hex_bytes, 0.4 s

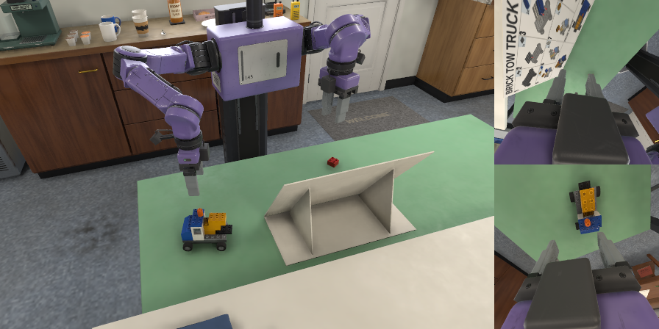R -160 588 687, 0 100 -1, -2 -1 -100, 77. L 222 456 799, 0 100 0, -54 0 84, 41. Base. Camera 787, -2 62 79, 100 3 0

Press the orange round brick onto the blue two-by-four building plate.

7E76E2761800800800000800800800800800800918800800800
